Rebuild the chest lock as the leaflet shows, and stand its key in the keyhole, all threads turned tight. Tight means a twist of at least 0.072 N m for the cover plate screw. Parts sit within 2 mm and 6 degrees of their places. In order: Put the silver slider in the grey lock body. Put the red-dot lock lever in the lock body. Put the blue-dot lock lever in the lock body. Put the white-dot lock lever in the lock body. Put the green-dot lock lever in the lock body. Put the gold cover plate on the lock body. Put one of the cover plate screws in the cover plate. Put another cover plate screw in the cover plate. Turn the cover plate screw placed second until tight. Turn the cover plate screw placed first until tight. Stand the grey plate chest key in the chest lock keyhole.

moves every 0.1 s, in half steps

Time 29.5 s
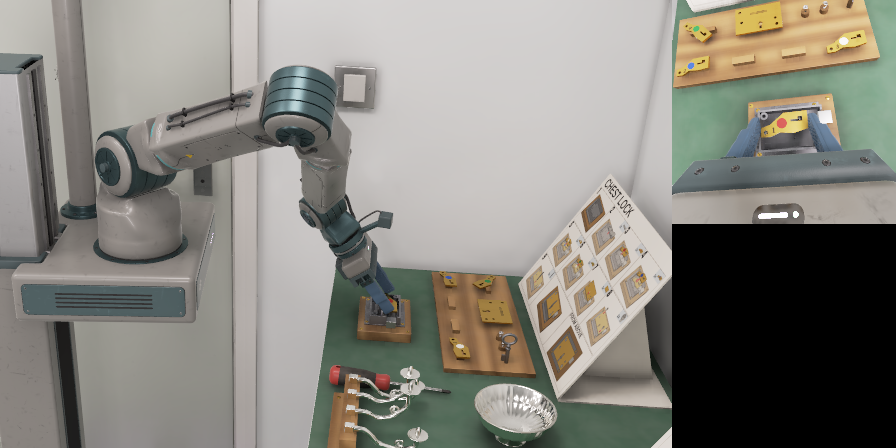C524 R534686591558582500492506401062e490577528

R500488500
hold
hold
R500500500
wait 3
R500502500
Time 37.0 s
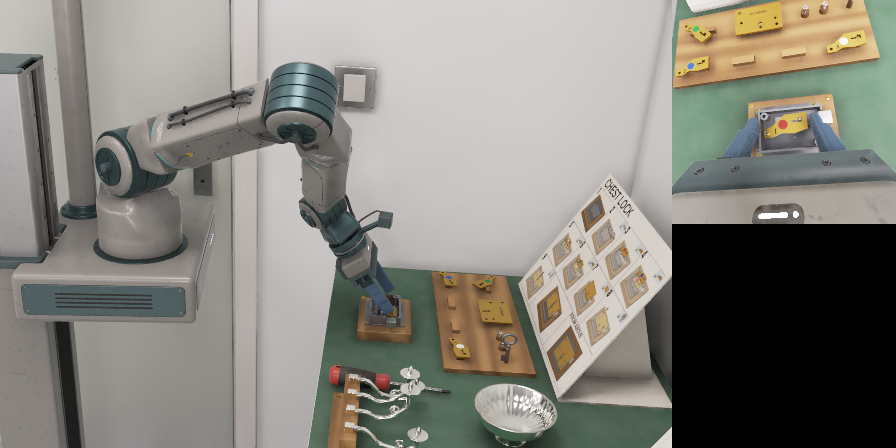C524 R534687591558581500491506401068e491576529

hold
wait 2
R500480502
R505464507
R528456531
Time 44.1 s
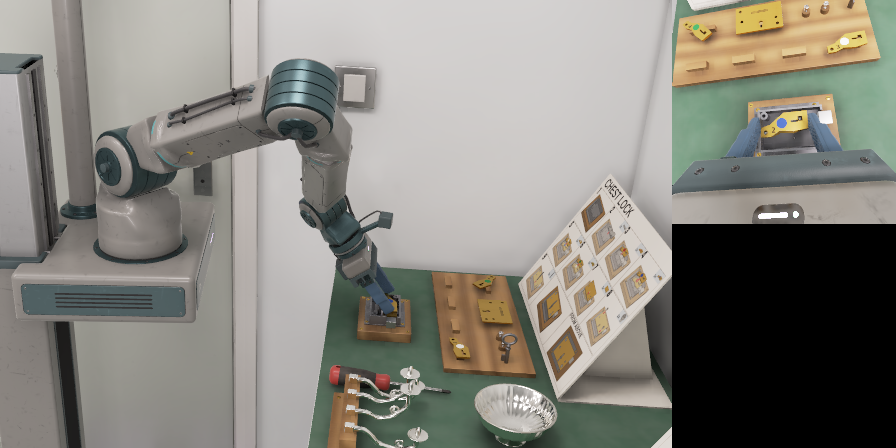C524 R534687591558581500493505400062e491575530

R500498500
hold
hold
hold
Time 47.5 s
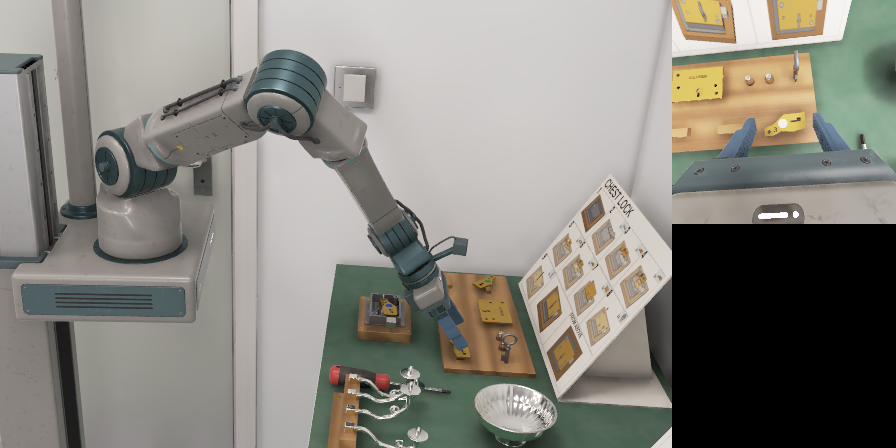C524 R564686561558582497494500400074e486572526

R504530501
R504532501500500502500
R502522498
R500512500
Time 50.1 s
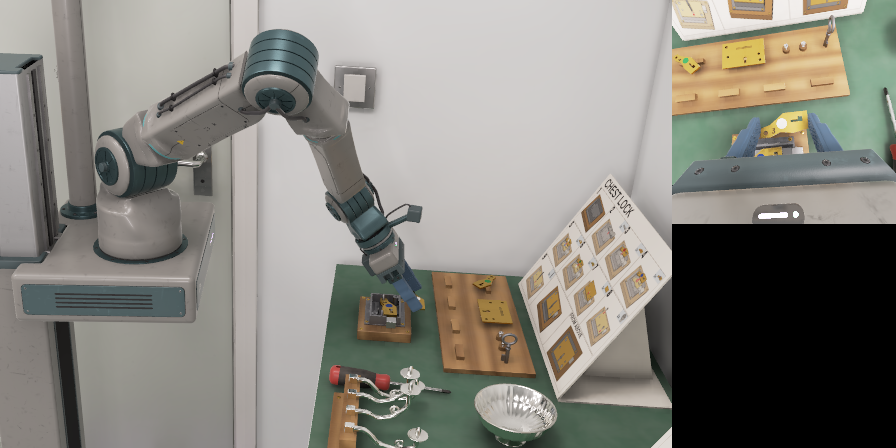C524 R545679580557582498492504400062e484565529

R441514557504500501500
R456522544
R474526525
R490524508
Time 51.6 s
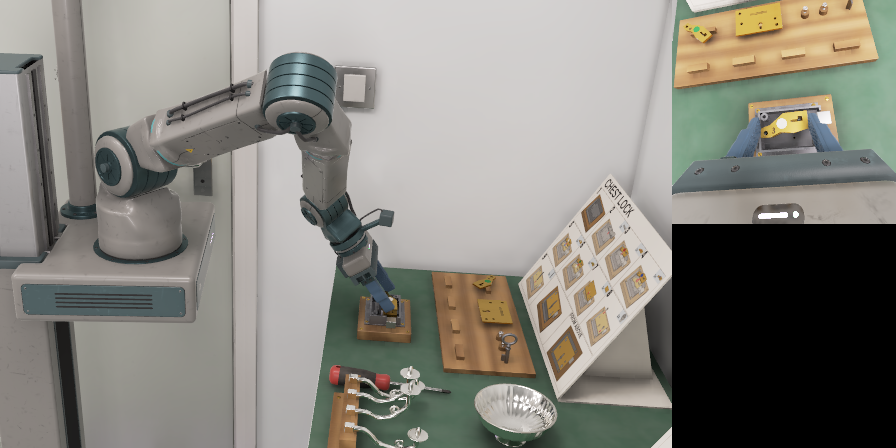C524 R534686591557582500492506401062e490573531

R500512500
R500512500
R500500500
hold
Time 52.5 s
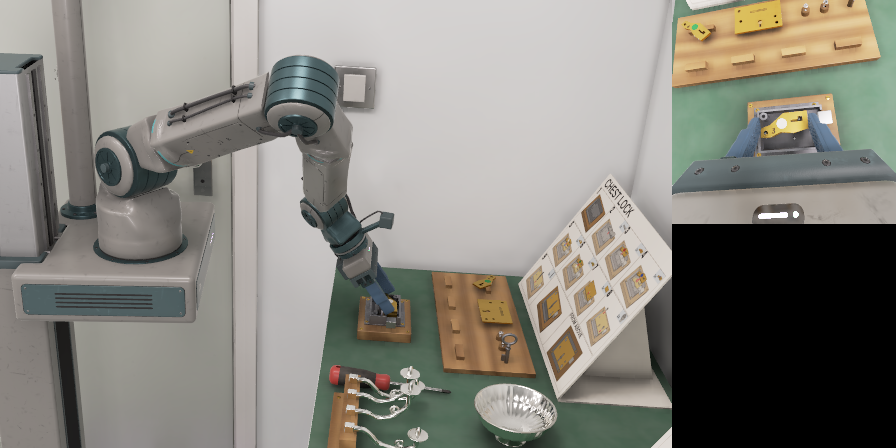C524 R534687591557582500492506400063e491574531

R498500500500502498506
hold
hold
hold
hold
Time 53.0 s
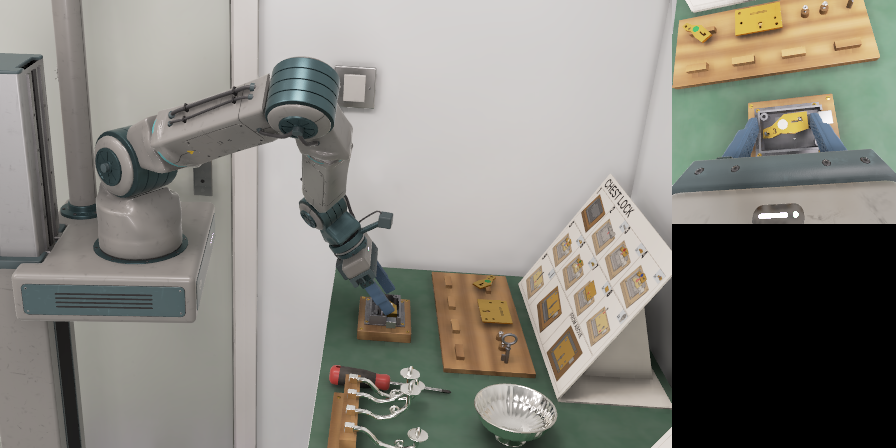C524 R534687591558581500492506401068e491575531

R500482500
R505464503501504504500
R531456517500512510500
R560464535501522515503e511460566
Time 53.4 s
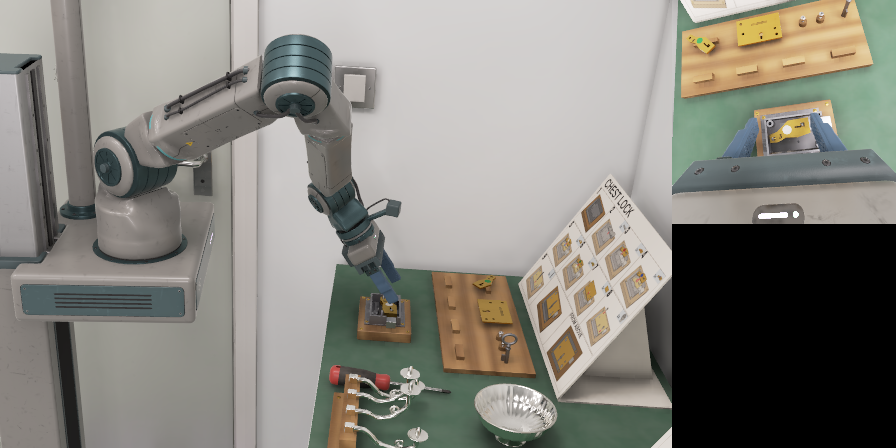C524 R538680593554584497486506401068e489568535

R577478549502528519500e528484571
R576490549503532523500e537508565
R570498544503534523500e541524556
R565502542506534522500e541538546
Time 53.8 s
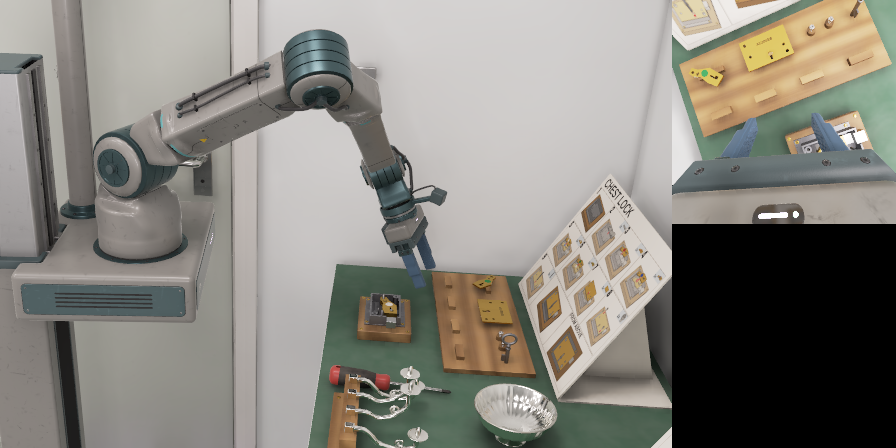C524 R553678602539591488463504407071e496568548

R559504539508534522500e539546537
R557502539510534522500e538552535
R557502539510534521500e537556537
R559502541510534519503e535560538
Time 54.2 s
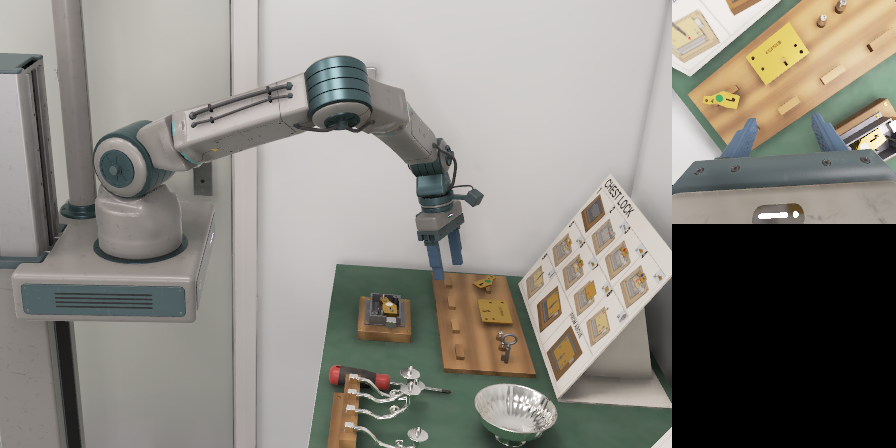C524 R565679611521597487441502419072e504578556

R561502541512534519500
R566502545515534517500
R573504550515534517500
R575510553513532515500
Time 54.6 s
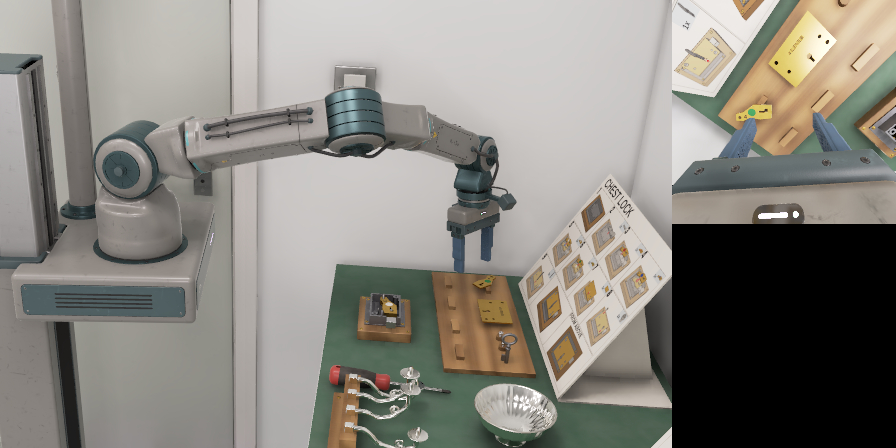C524 R579679621505600494424500436074e511592567

R568522547512526511500
R556530536509518506500
R533532519505510503500
R515528507
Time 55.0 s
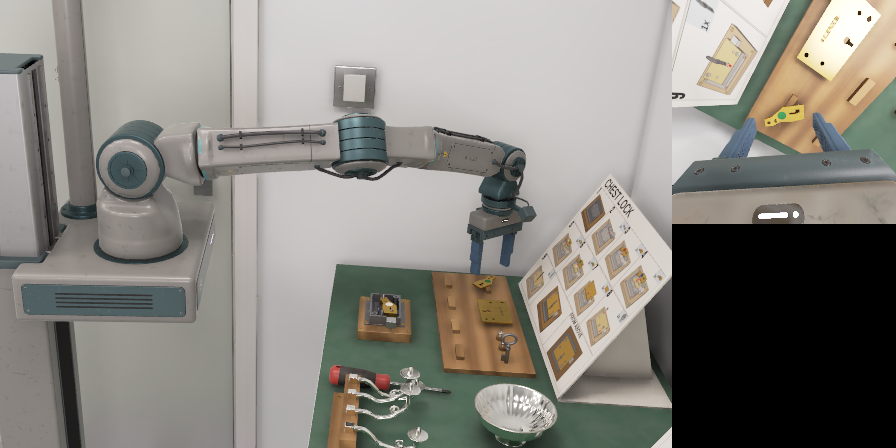C524 R588685628500600499417499444074e514607582

R504516499500502498500
hold
hold
hold
hold
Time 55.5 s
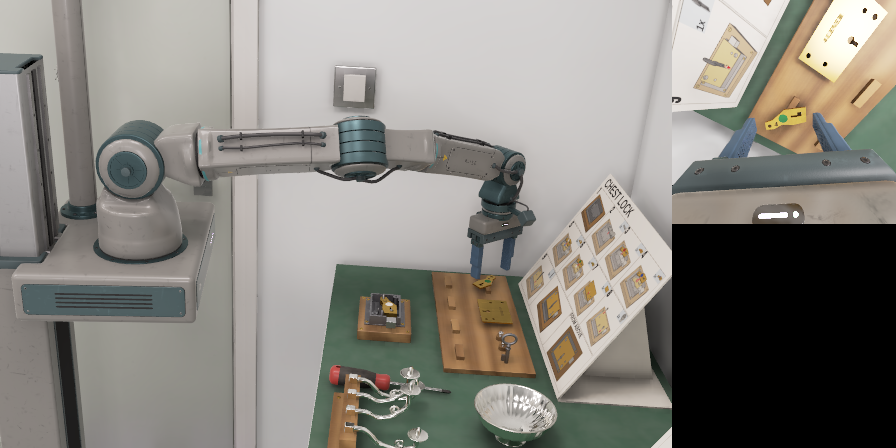C524 R588687628500600500417500445074e514609583

hold
hold
R498510502
R495520505500498500500
R495526505
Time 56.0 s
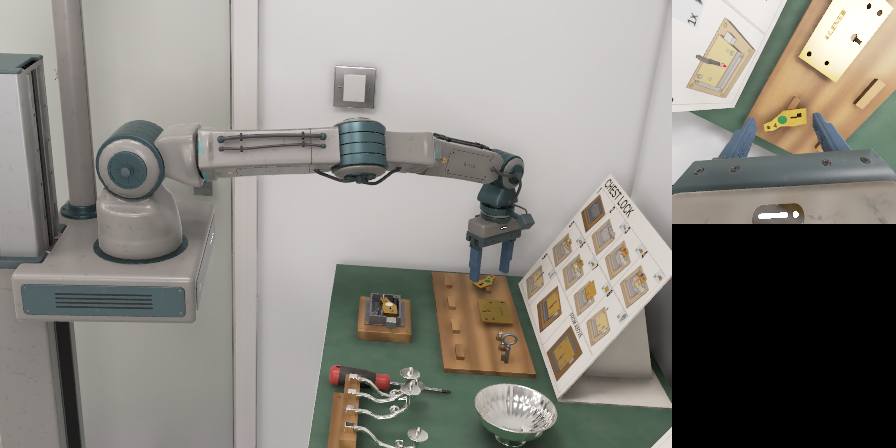C524 R587689628500600500417500444074e515609583

R497524503
R498520502
R498516500
R500508500
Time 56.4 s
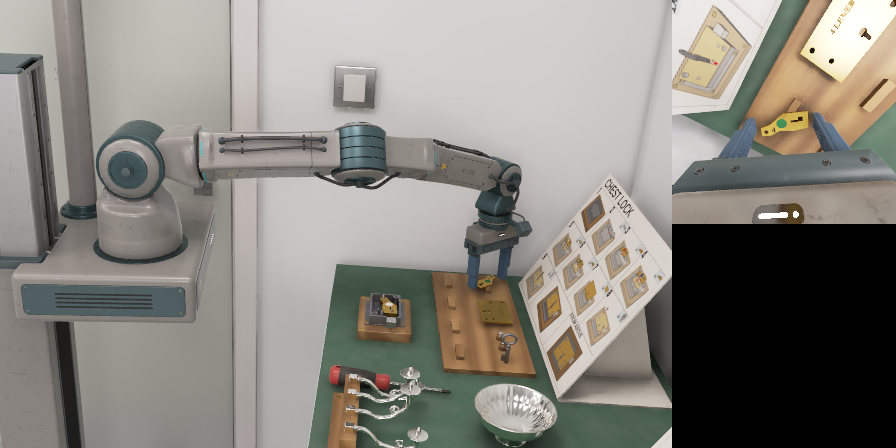C524 R587693628500600500417500444074e515611583

R500504500
hold
R500500500502500500460
R500498500502500500460
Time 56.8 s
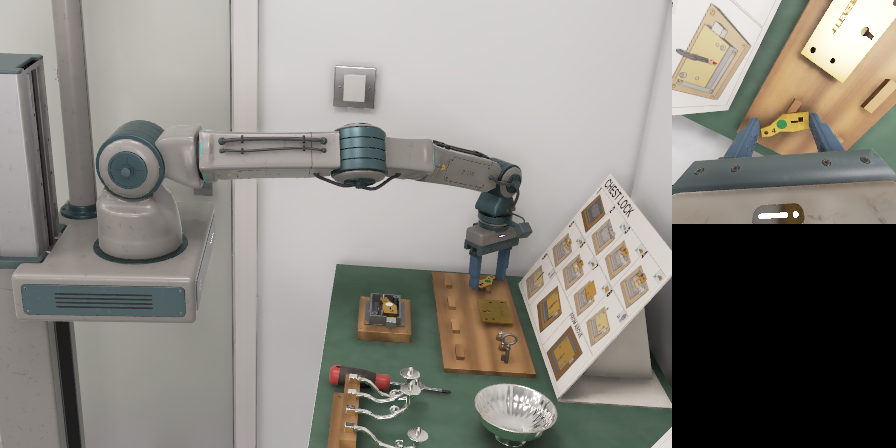C524 R587693628500600500417500444062e515612583

R500498500500500500460
R500498500500500500490
R500500500500500500490
R500500498500500500490
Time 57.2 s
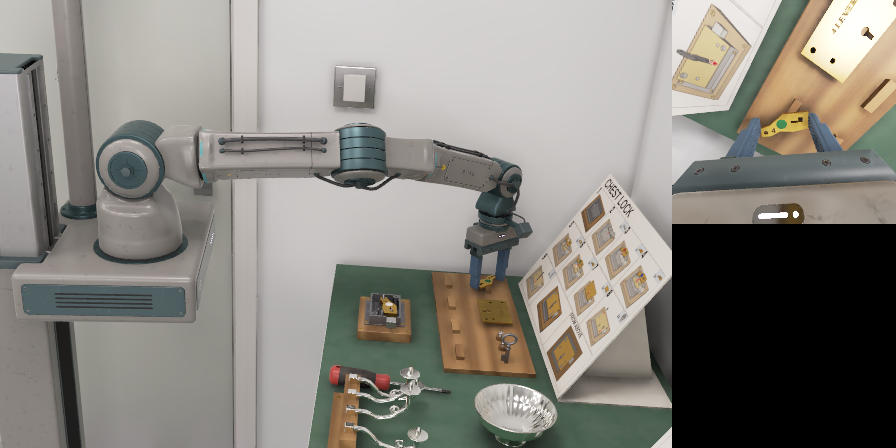C524 R587693628500600500417500444062e515612583

hold
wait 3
R500480500
R495460497500496500500e501478484
R475440482500486500500
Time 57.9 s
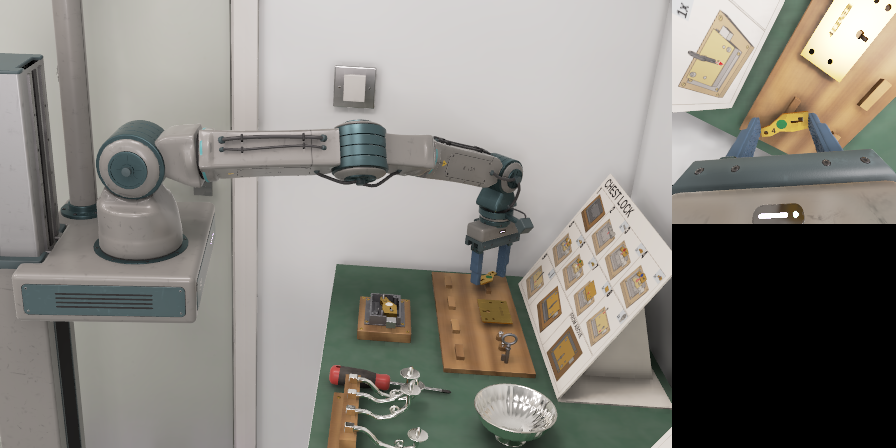C524 R587690628500600500418500443062e515610582

R452440465500478500500
R431452451502468498500
R418476444502462500500
R416492441502460500500e471452396
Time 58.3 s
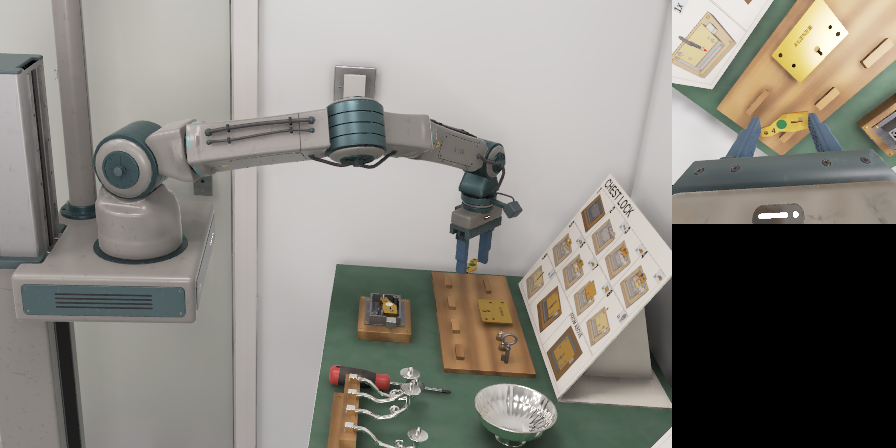C524 R577681621502600500428501430062e511594563

R422498445502460500500e470466408
R425500447502458500500e468472418
R427498450502458500500e467472425
R425500449502460500500e462474427
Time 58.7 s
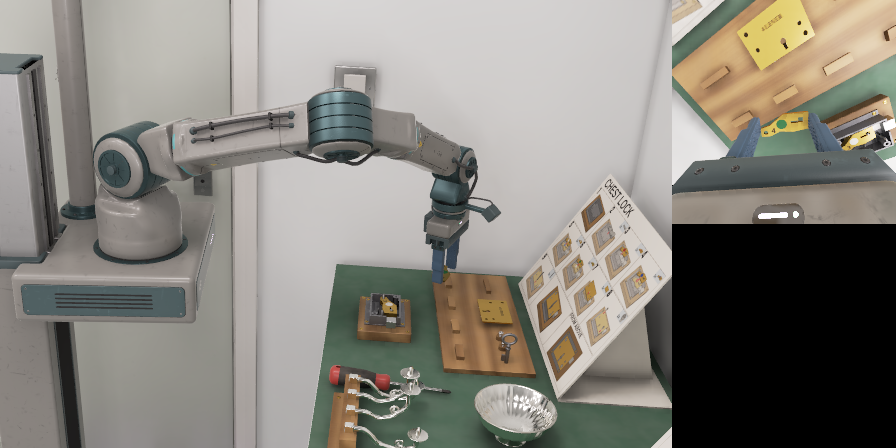C524 R559680608502600502455503411062e504588546

R421500447502460500500e458476426
R416502443502460500500
R414502441502462502500
R423510447502470502500
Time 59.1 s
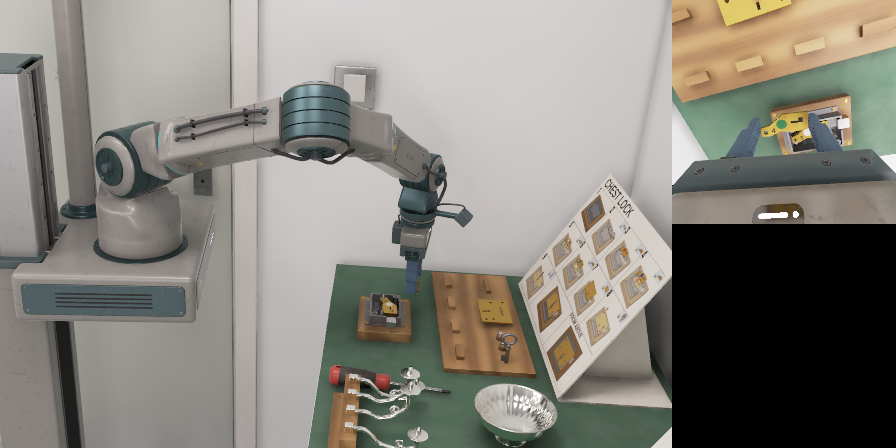C524 R545681598502600504478504403062e495582531

R440518457502480500500
R465524474500488500500e483508472
R484524490
R496518499500498502500
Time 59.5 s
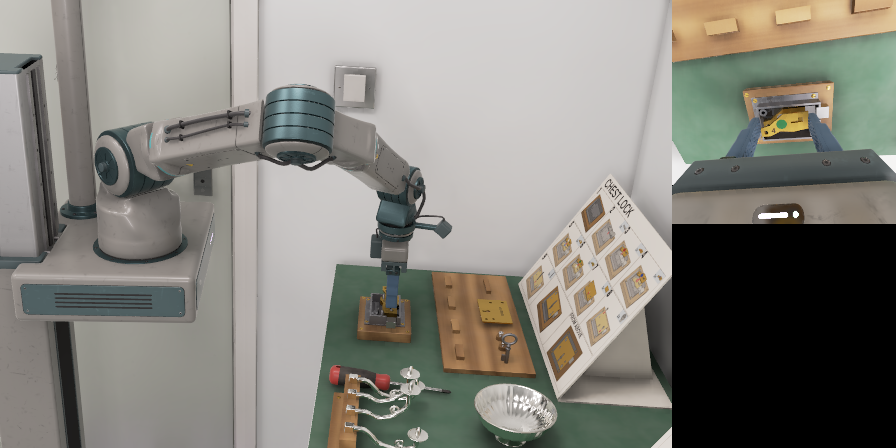C524 R534685591501600504491504400062e491583524

hold
hold
hold
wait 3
R500502500
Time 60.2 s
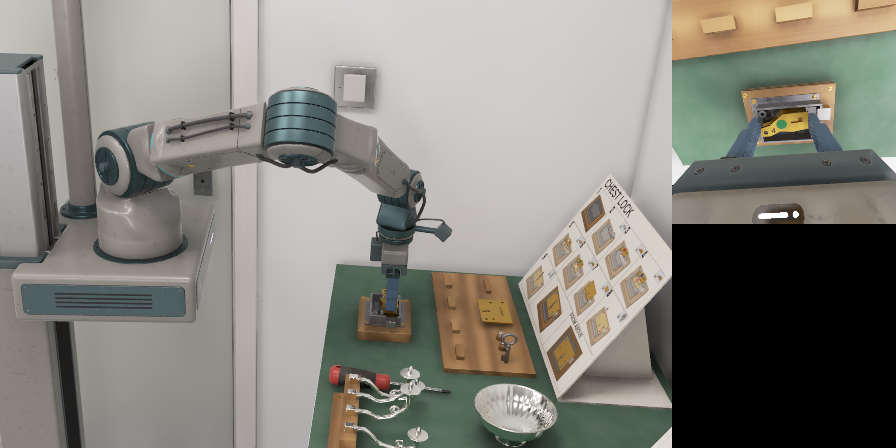C524 R534686591500600504491504400062e491583524

R498506502500498500500
R496510501
R496510501
R498510500
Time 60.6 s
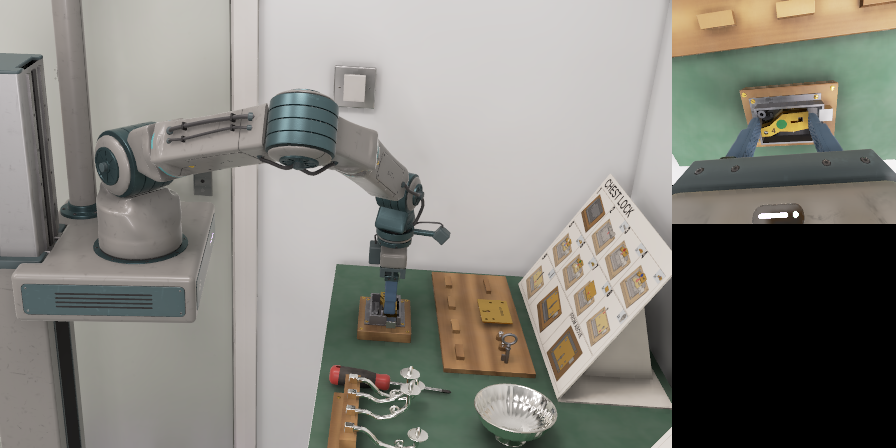C524 R533688591500600504492504400062e491584525

R500512500
hold
R500500500
hold
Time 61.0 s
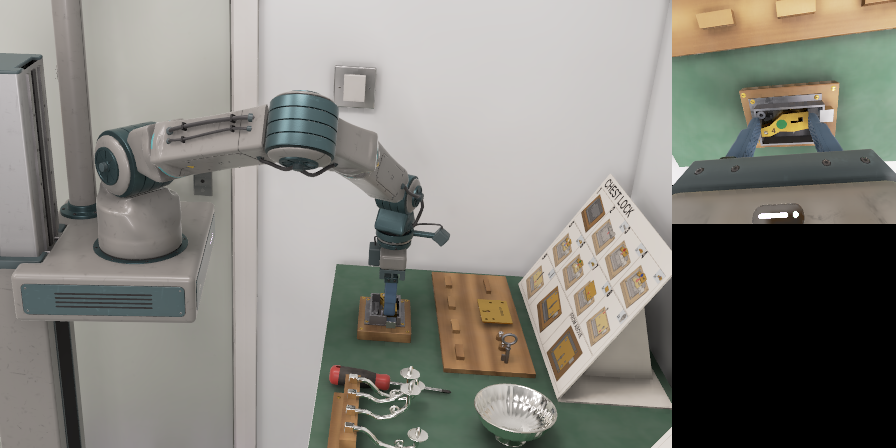C524 R533688591500600505492505400062e492584524

hold
hold
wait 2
R500500500500500500510
R500500500500500500506
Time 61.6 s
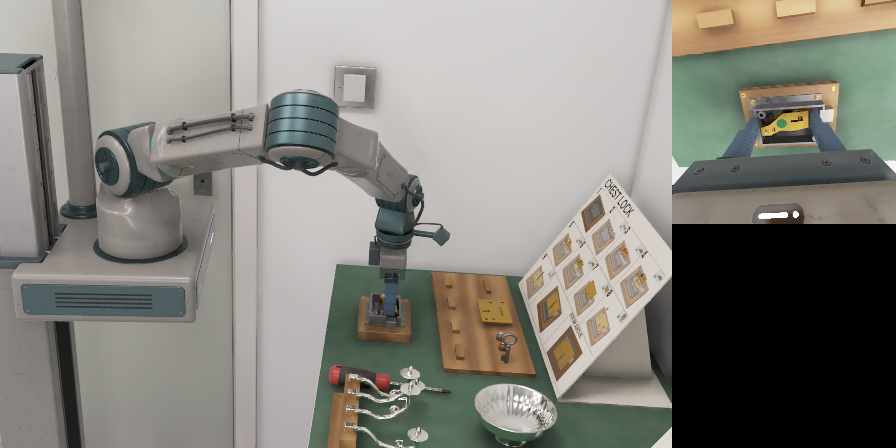C524 R533688591500600505492505400070e492584525

hold
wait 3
R502482500500500498500
R510466500499500496507
R540458504499500487500
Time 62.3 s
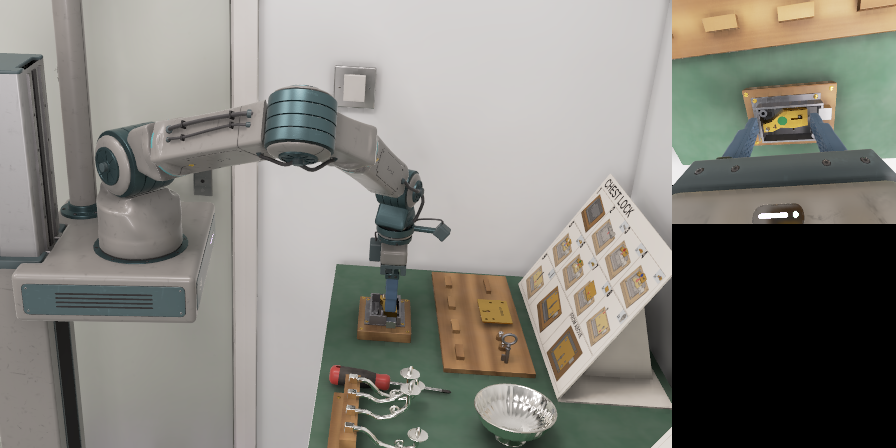C524 R534685591501600504492505400073e491582525

R574464508496498481508e506484520
R594476512496498472500e515494526
R596488512496500469505e518498528
R592496511495500466500e520498531
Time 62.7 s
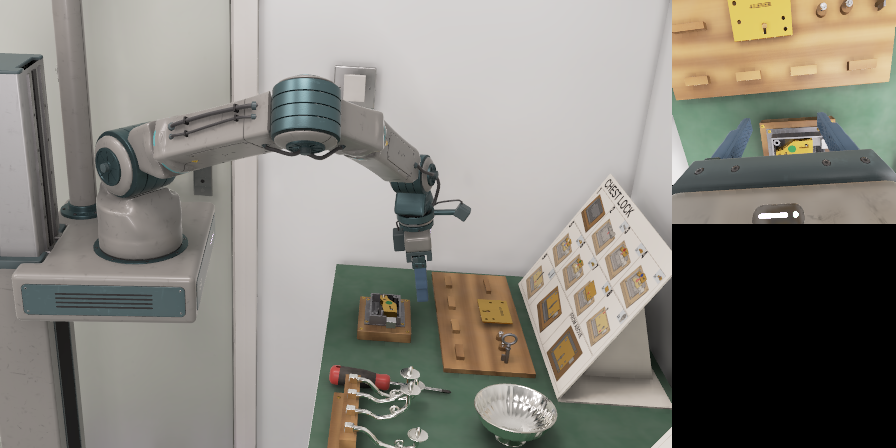C524 R551680593518598502494503400086e493580530

R590498509495500466505e520502531
R588498510495500464500e520506529
R588498508497500465506e521512527
R592500511497500465500e524520530
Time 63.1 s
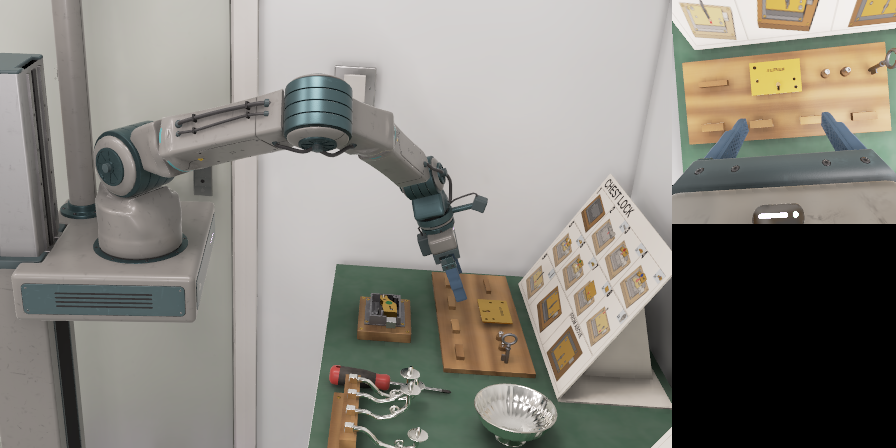C524 R569679595541591499494502400097e497581536

R594504512497500467504e527532528
R581516511496500472500e527540526
R564528507498500481500
R536534506498500489500
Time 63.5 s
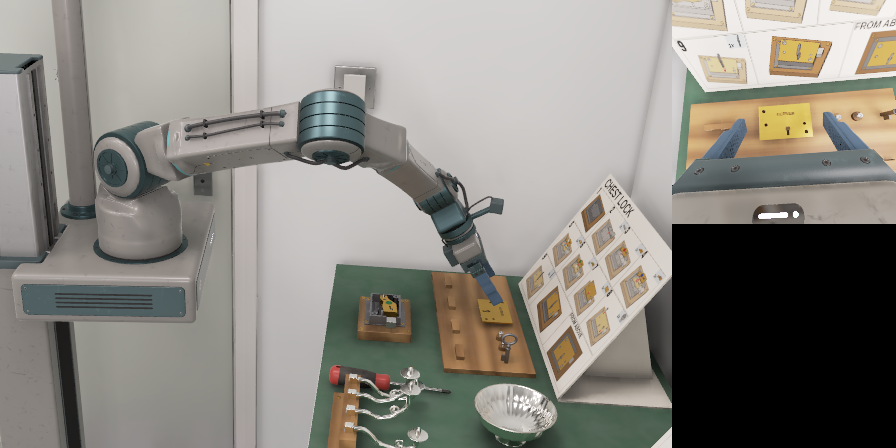C524 R584681597556583497494500400101e503588541

R514530501
hold
R498506498
hold
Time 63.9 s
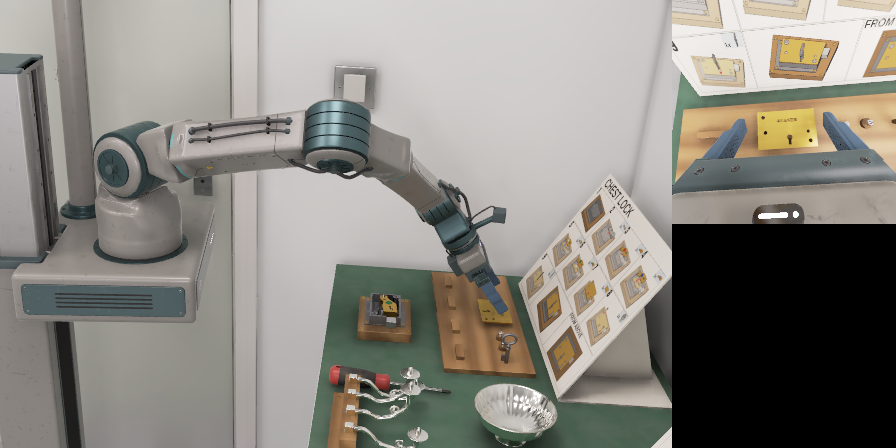C524 R587686597559581497494500400101e504591542

hold
R500500500
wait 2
R502516498
R502530498
R502534498
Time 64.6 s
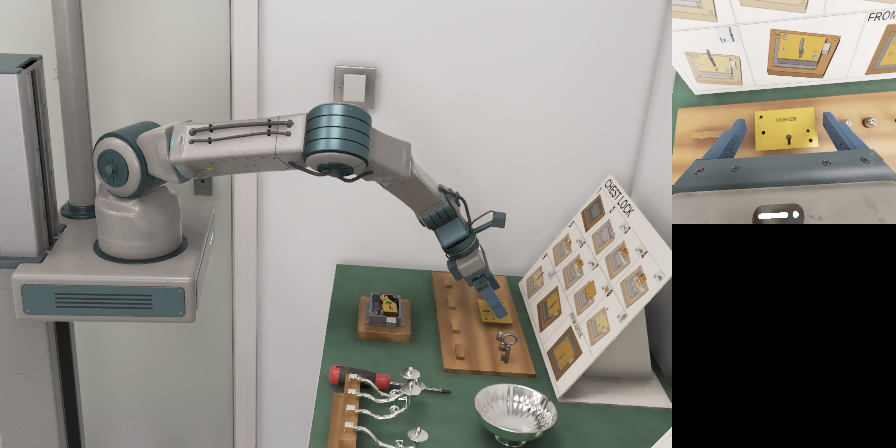C524 R588689597559581496494500400101e505593543

R500524500e505522497
R498512500
hold
R500500500
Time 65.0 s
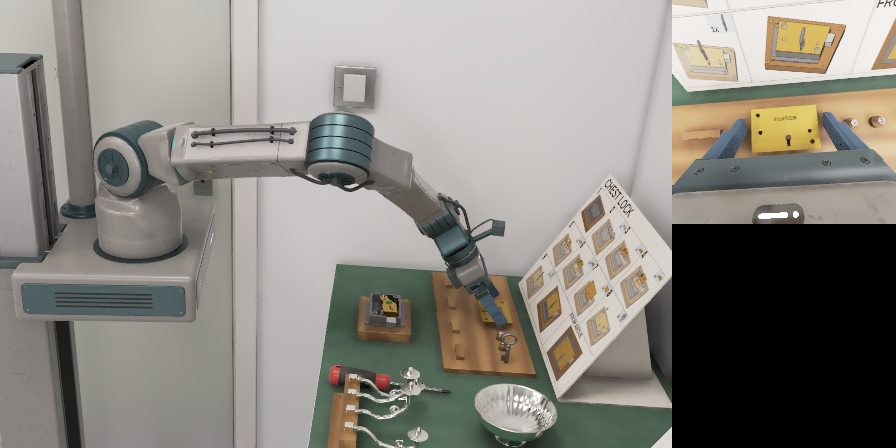C524 R588692597559581496494500400101e506596542

R500500500500500500460
R500500500500500500460
R500500500500500500460
R500500500500500500490
R500500500500500500490
R500500500500500500490
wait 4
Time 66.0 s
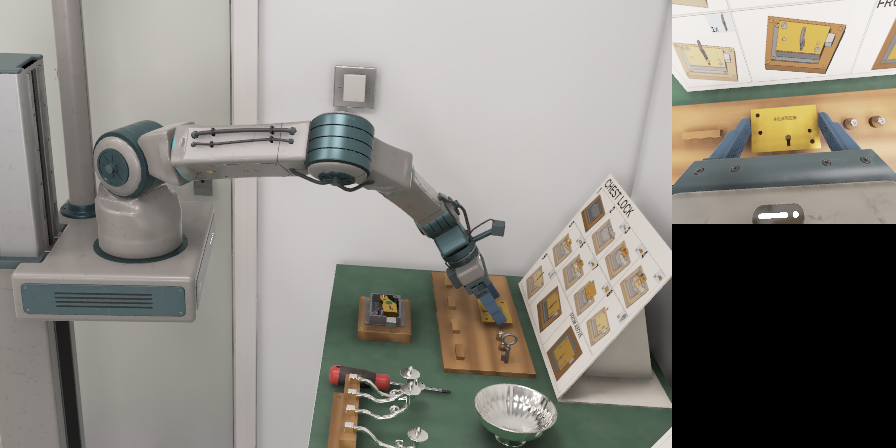C524 R588692597559581496494500400089e506596542

R500482500
R496464499
R480440498
R458432493e470442475
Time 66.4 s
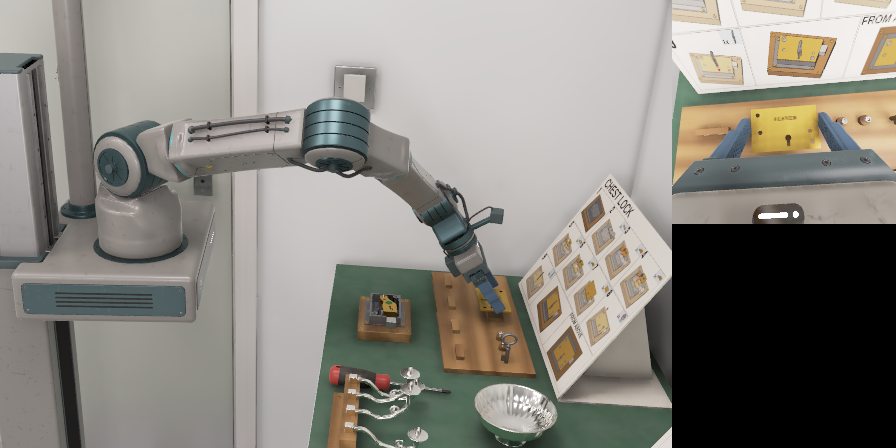C524 R585684597559581496494500400089e504591542

R428444491e463444463
R407468486e462454459
R397486486e463462462
R393496485502502500500e465472462
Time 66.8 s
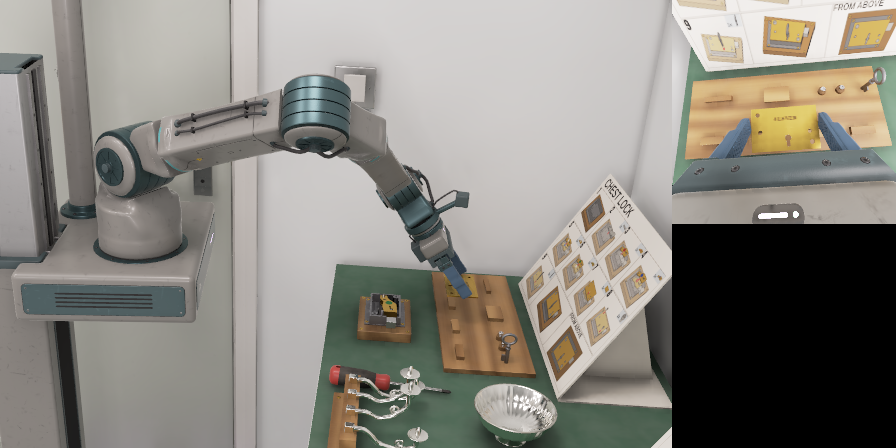C524 R566678594559581496494500400089e496581534

R391502485e467478464
R393502485e468480467
R394502488e471486471
R401504487e475492472
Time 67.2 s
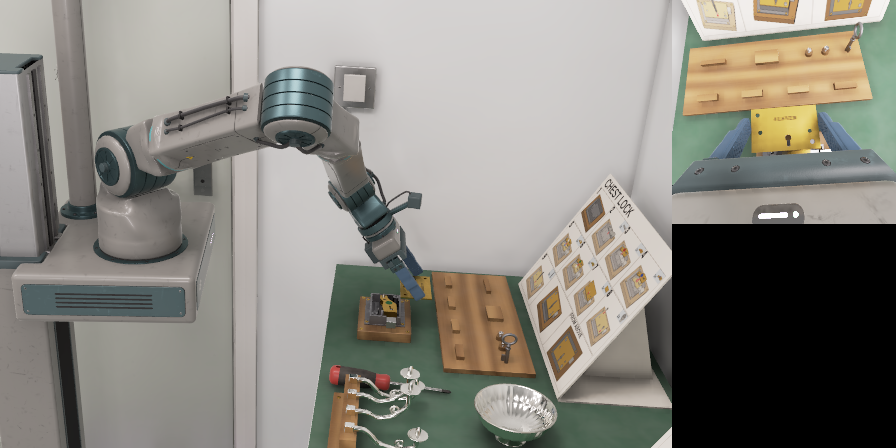C524 R545678591559581497494500400089e490577527

R415512488
R435520490
R462526496
R486524499
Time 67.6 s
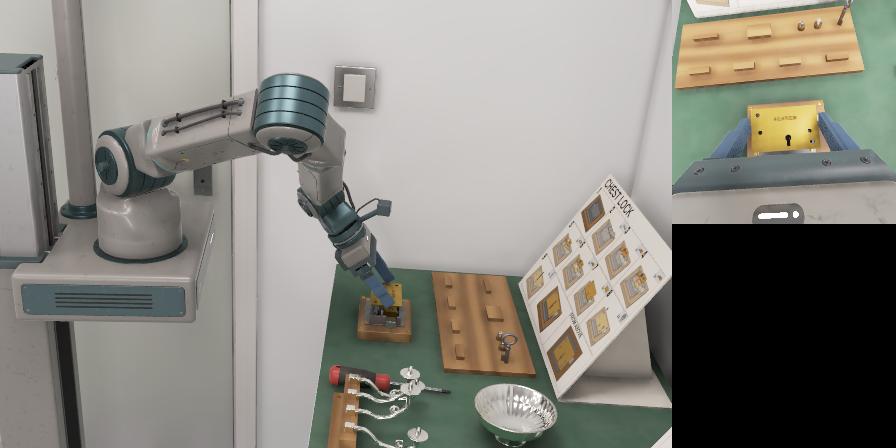C524 R533682589559581496493500400089e488578523

R498516502
hold
hold
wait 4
R500502498
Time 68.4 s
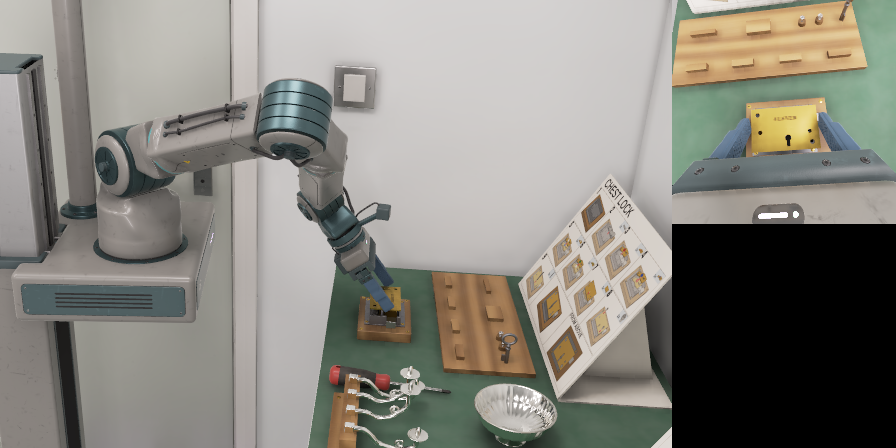C524 R533683589559581496493500400089e489580524

R500506498500502500500
R500508498
R500510498
R500510498
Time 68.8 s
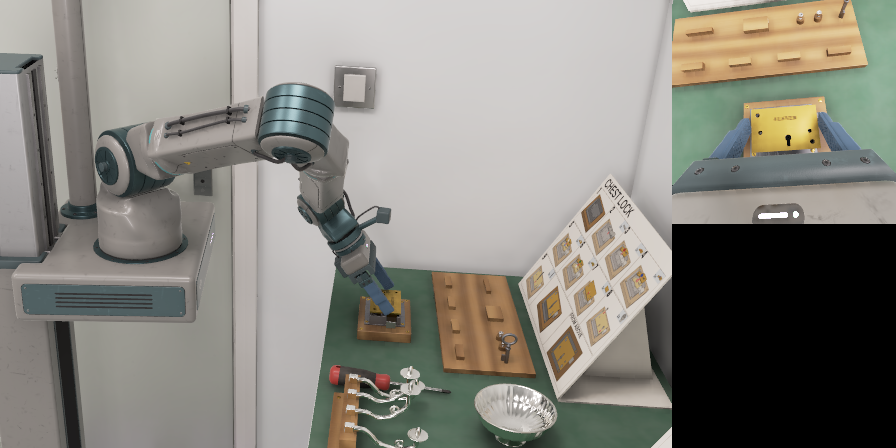C524 R533685589559581496493500400089e490582523

R500510500
R500510500
R500510500
R500500500
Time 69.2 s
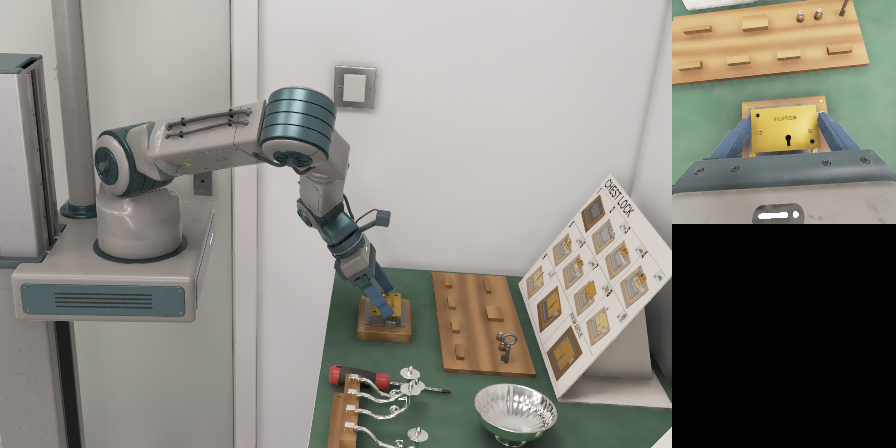C524 R533686589559580495493500400089e490583524

hold
hold
hold
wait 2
R500500500500500500510
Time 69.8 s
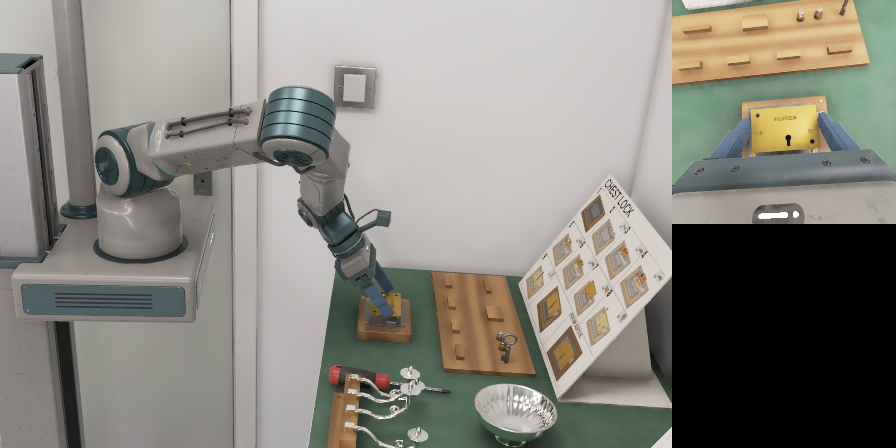C524 R534686589559581496493500400089e490583524

R500500500500500500508
hold
hold
hold
hold
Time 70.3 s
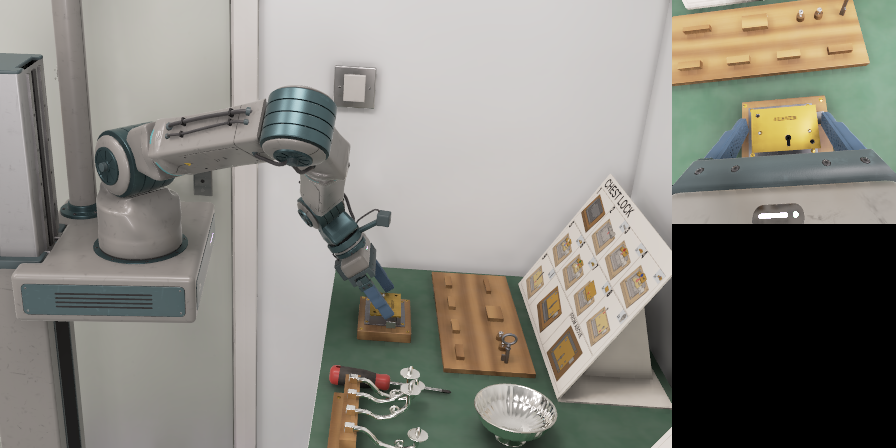C524 R534686589559581496493500400097e490583524

R500484500
R506468499500500500487
R531460490
R561464482500500500475e480466498
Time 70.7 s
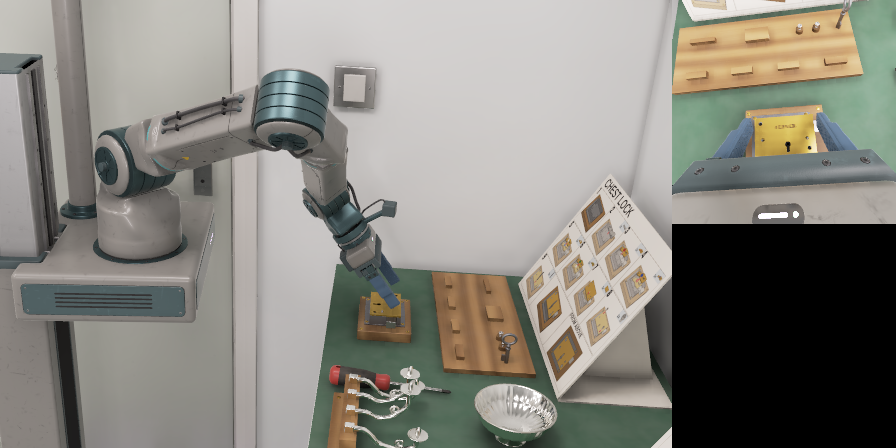C524 R537680588559581496493500400071e488577524

R585478475e488482498
R596490473500500500487e500496502
R602498473e509504508
R602498473500498500487e514508511
